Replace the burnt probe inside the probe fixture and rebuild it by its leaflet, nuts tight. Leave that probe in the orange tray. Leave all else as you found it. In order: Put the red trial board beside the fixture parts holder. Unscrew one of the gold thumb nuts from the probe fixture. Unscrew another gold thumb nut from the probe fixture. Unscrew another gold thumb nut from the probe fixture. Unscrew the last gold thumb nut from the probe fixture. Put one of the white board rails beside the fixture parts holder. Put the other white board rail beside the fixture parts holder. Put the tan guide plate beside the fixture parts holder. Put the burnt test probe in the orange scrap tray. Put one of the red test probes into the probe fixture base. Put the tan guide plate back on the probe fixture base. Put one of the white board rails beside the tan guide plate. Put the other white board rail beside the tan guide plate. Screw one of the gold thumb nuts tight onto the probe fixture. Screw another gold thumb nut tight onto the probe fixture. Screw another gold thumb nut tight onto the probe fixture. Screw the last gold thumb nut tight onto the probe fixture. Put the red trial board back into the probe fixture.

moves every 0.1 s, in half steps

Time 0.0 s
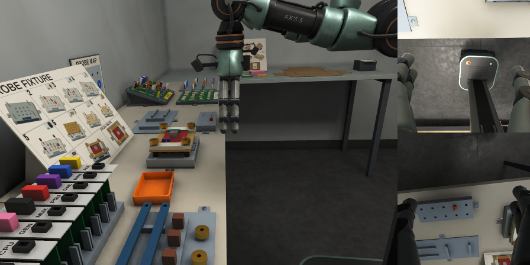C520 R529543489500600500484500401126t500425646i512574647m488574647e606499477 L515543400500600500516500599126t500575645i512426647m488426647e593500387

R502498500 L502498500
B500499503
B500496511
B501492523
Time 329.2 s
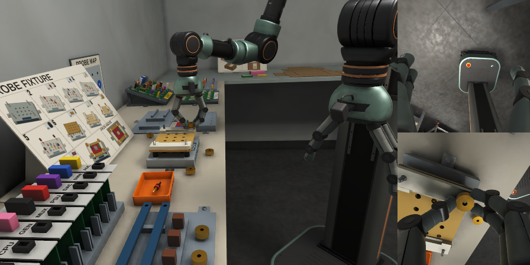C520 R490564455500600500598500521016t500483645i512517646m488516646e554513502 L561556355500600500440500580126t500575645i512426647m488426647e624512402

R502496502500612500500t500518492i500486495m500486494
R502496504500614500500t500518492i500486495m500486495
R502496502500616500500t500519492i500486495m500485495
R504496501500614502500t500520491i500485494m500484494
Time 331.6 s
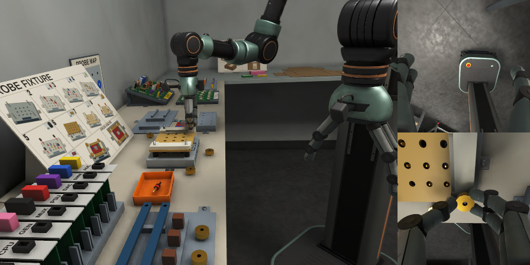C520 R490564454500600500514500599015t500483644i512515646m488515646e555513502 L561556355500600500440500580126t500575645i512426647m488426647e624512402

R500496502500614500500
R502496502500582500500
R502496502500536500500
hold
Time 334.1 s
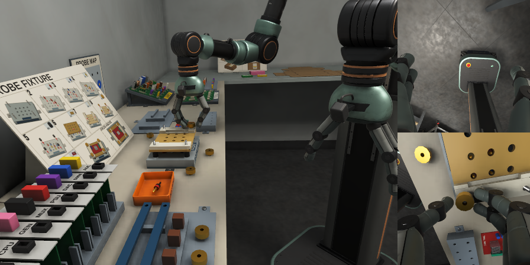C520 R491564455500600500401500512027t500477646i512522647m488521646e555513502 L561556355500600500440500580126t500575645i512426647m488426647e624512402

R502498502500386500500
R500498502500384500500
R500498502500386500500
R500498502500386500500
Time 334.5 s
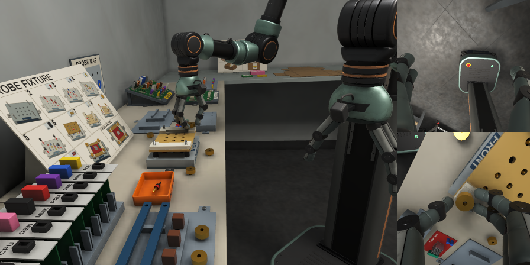C520 R491564455500600500418500443027t500477646i512522647m488521646e555513502 L561556355500600500440500580126t500575645i512426647m488426647e624512402

R500496502500384500500
R500498502500386500500
R500498502500384500500
R502498500500382500500
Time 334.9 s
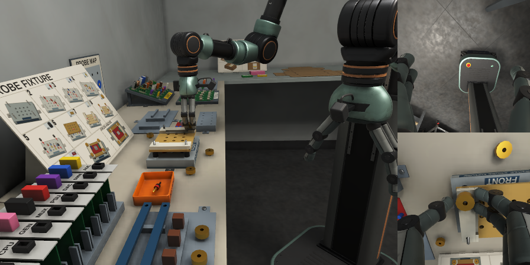C520 R490564455500600500488500401027t500477646i512522647m488521646e554513502 L561556355500600500440500580126t500575645i512426647m488426647e624512402

R502498500500384500500
R500498500500384500500
R500498500500386500500
R502498500500384500500
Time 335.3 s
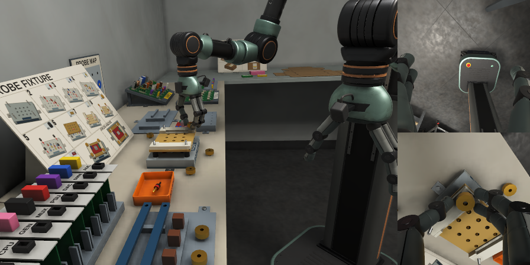C520 R490564455500600500575500433027t500477646i512522647m488521646e554513502 L561556355500600500440500580126t500575645i512426647m488426647e624512402

R502498498500384500500
R502498498500384500500
R502498498498384500500
R502498500498388500500
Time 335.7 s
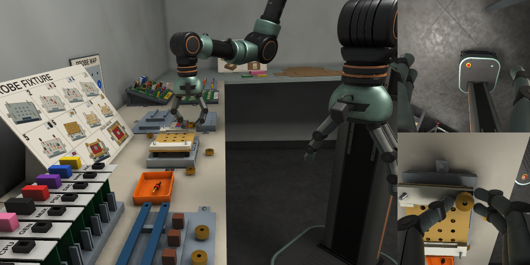C520 R490564455500600500600500502027t500477646i512522647m488521646e554513502 L561556355500600500440500580126t500575645i512426647m488426647e624512402

R502496502500426500500
hold
R502498500
R502498500500500502500
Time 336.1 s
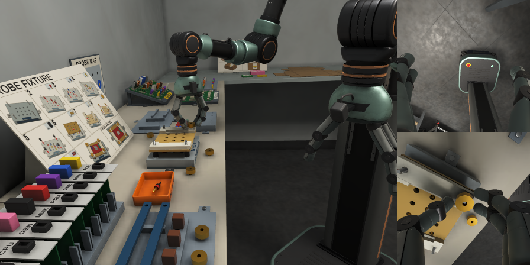C520 R490564455501600500590500543027t500477646i512522647m488521646e554513502 L561556355500600500440500580126t500575645i512426647m488426647e624512402

R502498500
hold
Rt500504500i500496500m500497501
Rt500506500i500494500m500496501
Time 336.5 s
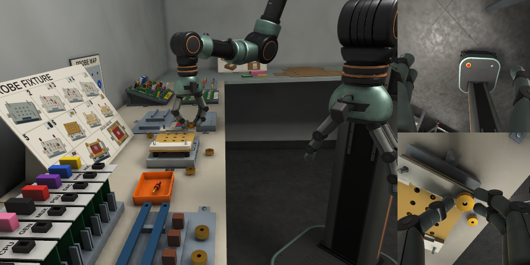C520 R490564455500600500590500544025t500479646i512520647m488520647e554513502 L561556355500600500440500580126t500575645i512426647m488426647e624512402

hold
R502498500500502500500t500504499i500497499m500497499
Rt500511496i500492497m500491497
R502498502500510500500t500518492i500487495m500486494
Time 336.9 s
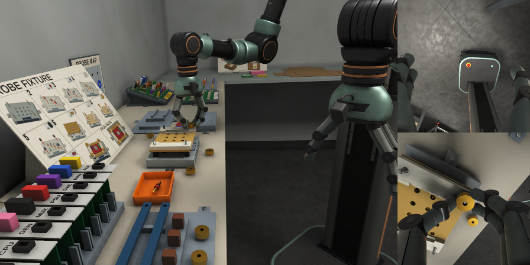C520 R490564455500600500591500542017t500483646i512516646m488518647e554513501 L561556355500600500440500580126t500575645i512426647m488426647e624512402

R502498502500522500500
R502496502500556500500m500487495
R502496502500592500500t500515494i500490496m500488496
R502496502500612500500m500489496
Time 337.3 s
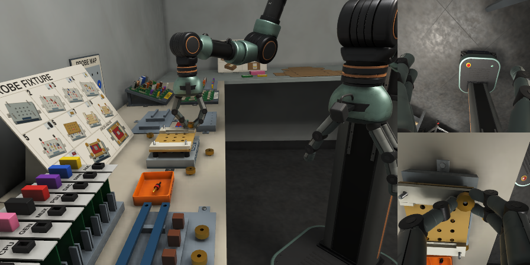C520 R490564455500600500600500504015t500484645i512515646m488516646e554513502 L561556355500600500440500580126t500575645i512426647m488426647e624512402

R504496501500614500500t500514494
R504496501500616500500
R504496501500616500500i500490497m500490497
R504496501500616500500
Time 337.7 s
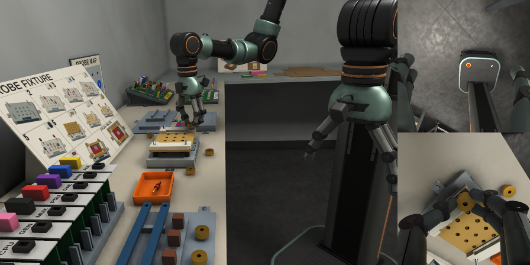C520 R490564455500600500570500428015t500484645i512515646m488516646e554513502 L561556355500600500440500580126t500575645i512426647m488426647e624512402

R504496501500616502500
R504496501500616502500
R504498499500616500500t500513495i500491497
R504498499500616500500t500512495m500491497
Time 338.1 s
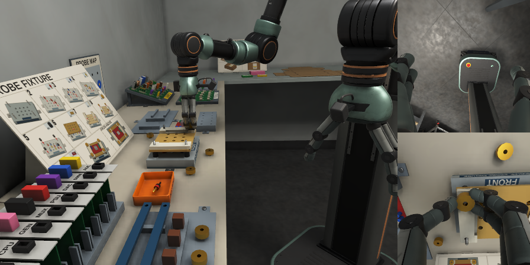C520 R491564455500600500492500400015t500484645i512515646m488516646e555513502 L561556355500600500440500580126t500575645i512426647m488426647e624512402

R504496499500614500500i500492497
R502496500500616500500t500511496
R502498500500616500500m500492497
R502496500500614500500
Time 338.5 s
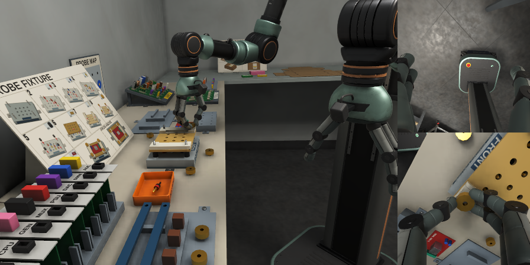C520 R491564455500600500420500440015t500483645i512515646m488516646e555513502 L561556355500600500440500580126t500575645i512426647m488426647e624512402

R502496500500614500500t500511496i500493498
R502498500500616500500
R502498500500616500500m500493498
R502498500500614500500t500510496
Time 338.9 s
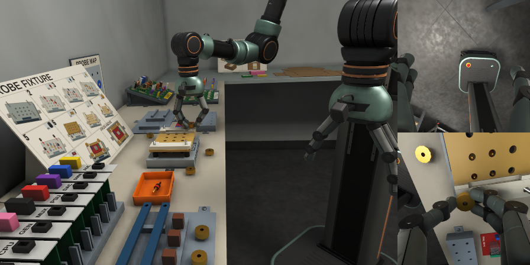C520 R491564455500600500405500531016t500483645i512515646m488516646e555513502 L561556355500600500440500580126t500575645i512426647m488426647e624512402

R500498500500614500500
R500498500500614500500i500494498
R500498500500618500500m500494498
R500498500502616500500t500509497
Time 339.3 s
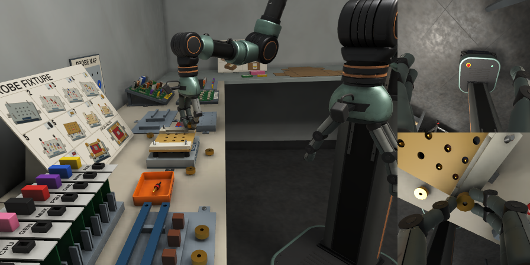C520 R491564454500600499451501587016t500483645i512515646m488516646e555513502 L561556355500600500440500580126t500575645i512426647m488426647e624512402

R500498502502614500500
R500498502500614500500
R500498502500614500500
R500498502500616500500i500495498
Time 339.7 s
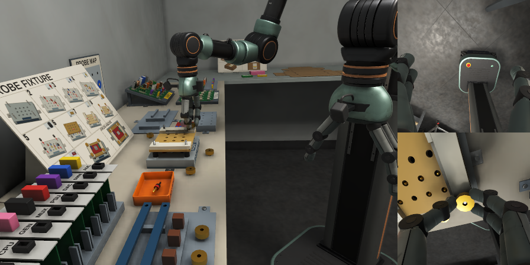C520 R490564454500600500542500591016t500483646i512515646m488516646e554513501 L561556355500600500440500580126t500575645i512426647m488426647e624512402

R502498502500586500500t500508497m500495498
R502498502500542500500
hold
Rt500509496m500494498
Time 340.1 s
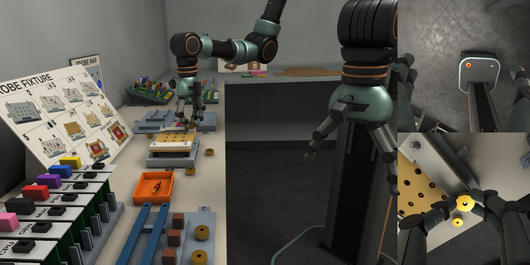C520 R490564454500600500566500575016t500483645i512515646m488517646e554513502 L561556355500600500440500580126t500575645i512426647m488426647e624512402

Rt500510496i500494498
Rt500505498i500497499m500497499
Rt500499500i500501500m500501500
Rt500498500i500502500m500502500
R502496502500498502500t500497500i500503500m500503500
R502496500500480502500t500496500i500504500m500504500
R502498500500454500500
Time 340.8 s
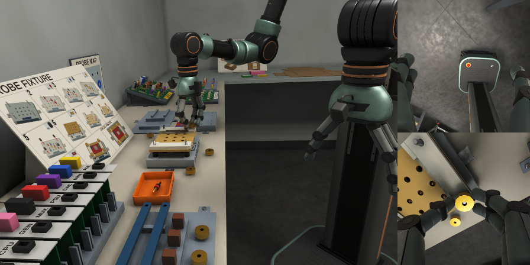C520 R490564455500600500558500582024t500479646i512519646m488520646e554513502 L561556355500600500440500580126t500575645i512426647m488426647e624512402

R504498499500424500500i500503500m500502500
R504498499500402500500
R504498499500388500500
R504498499500386500500i500501500
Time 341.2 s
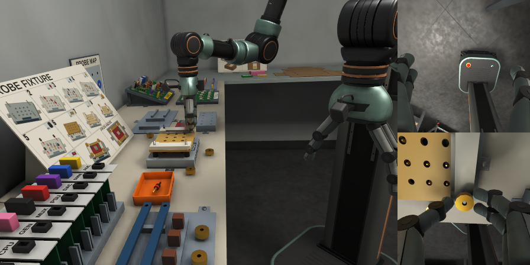C520 R491564454500600500488500599027t500477646i512521646m488521646e555513501 L561556355500600500440500580126t500575645i512426647m488426647e624512402

R504498501500386500500
R504498501500386500500
R502498502500384500500
R502498502500384500500
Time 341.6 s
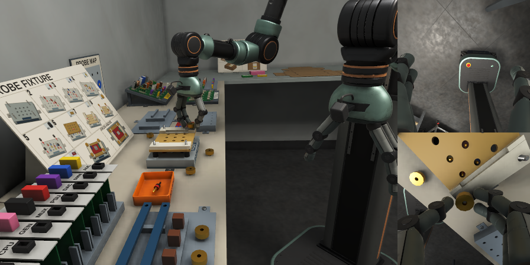C520 R491564455500600500425500566027t500477646i512521646m488521646e555513501 L561556355500600500440500580126t500575645i512426647m488426647e624512402

R502498502500384500500
R502498502500388500500
R502498502500386500500
R502498502500384500500
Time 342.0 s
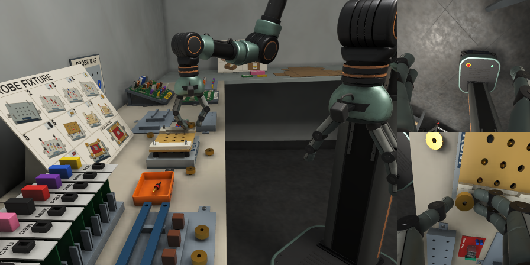C520 R491564455500600500403500477027t500477646i512521646m488521646e555513502 L561556355500600500440500580126t500575645i512426647m488426647e624512402

R502498504500382500500
R501498504500384500500
R500498502500386500500
R500496500500384500500
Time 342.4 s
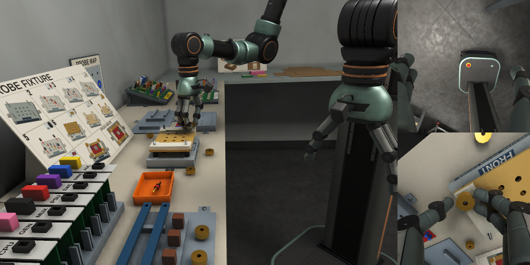C520 R491564455500600500453500412027t500477646i512521646m488521646e555513502 L561556355500600500440500580126t500575645i512426647m488426647e624512402

R500496500500384500500
R500498500500386500500
R500498502500384500500
R500498500500384500500
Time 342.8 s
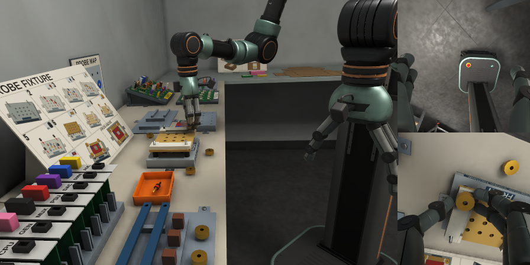C520 R490564455500600500525500403027t500477646i512521646m488521646e554513502 L561556355500600500440500580126t500575645i512426647m488426647e624512402

R502498500500386500500
R502498500500384500500
R502498500500382500500
R502498500500412500500
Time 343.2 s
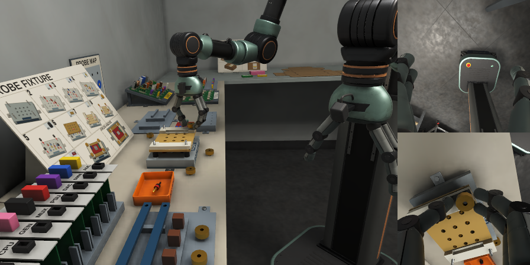C520 R490564455500600500590500455027t500477646i512521646m488521646e554513502 L561556355500600500440500580126t500575645i512426647m488426647e624512402

R502498500500456500500
hold
hold
Rt500504500i500496500m500496500
Rt500505500i500495500m500495500
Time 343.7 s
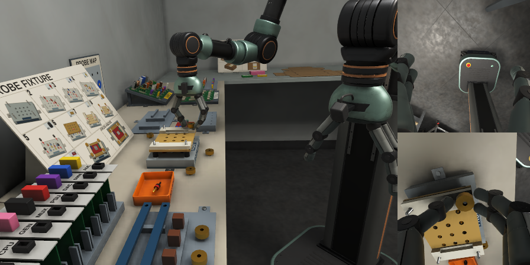C520 R490564455501600500596500474026t500478646i512521646m488521646e554513502 L561556355500600500440500580126t500575645i512426647m488426647e624512402

R502498500500502502500t500505500
R502498500500506502500t500504500i500495500m500495500
R502498502500528500500t500508497i500494498m500495498
R502498502500556500500t500516492i500488495m500488495
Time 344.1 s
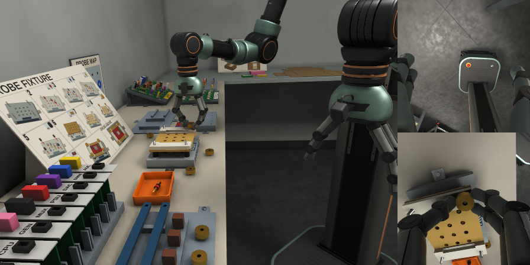C520 R490564455500600500595500470019t500481646i512517647m488517647e554513502 L561556355500600500440500580126t500575645i512426647m488426647e624512402

R502498502500584500500t500523489i500484493m500484493
R502498502500604500500i500484493
R504496501498614500500t500522490i500483494m500484494
R504496501500616500500i500483493
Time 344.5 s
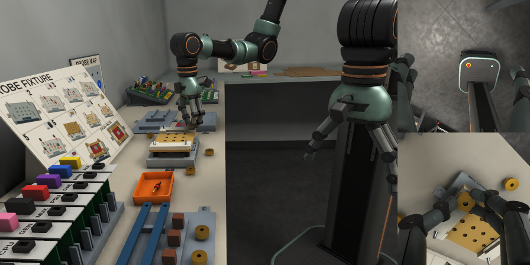C520 R490564455500600500548500412015t500484645i512516646m488516646e554513502 L561556355500600500440500580126t500575645i512426647m488426647e624512402

R504496499500614500500
R504496499500616500500m500483493
R504496499500616502500
R502496500500614500500
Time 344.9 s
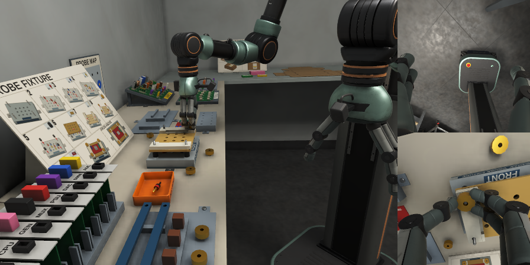C520 R491564455500600500466500406014t500484645i512516646m488516646e555513502 L561556355500600500440500580126t500575645i512426647m488426647e624512402

R502496500500614500500
R502496500500616500500
R502496498500614500500
R500496500500616500500
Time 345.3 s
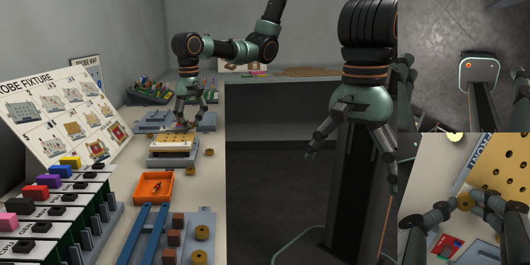C520 R491564455500600500412500453015t500484645i512516646m488516646e555513502 L561556355500600500440500580126t500575645i512426647m488426647e624512402

R500496500500614500500
R500496500500614500500
R500496500500618500500
R500496500500618500500
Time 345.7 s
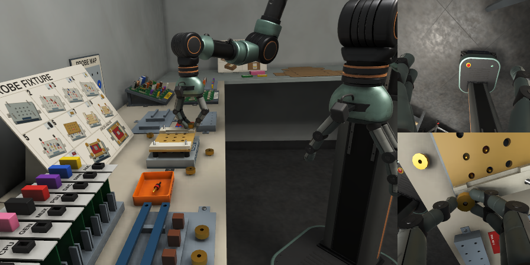C520 R491564454500600500411500545015t500484645i512516646m488516646e555513502 L561556355500600500440500580126t500575645i512426647m488426647e624512402

R500496500500612500500
R500496502500602500500
R500496502502578500500
R506496503502544500500i500488495m500481492
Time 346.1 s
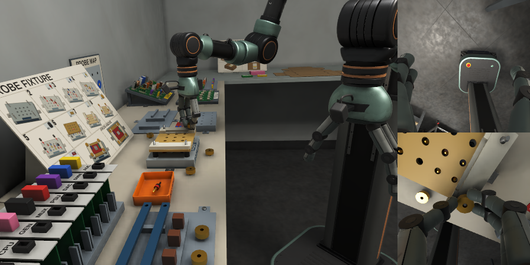C520 R490564454500600500461500592014t500484645i512512645m488518646e554513501 L561556355500600500440500580126t500575645i512426647m488426647e624512402

hold
Rt500520490i500492496
hold
Rt500513495i500494498m500487496
Rt500503499i500498499m500497499
Rt500499500i500501500m500501500
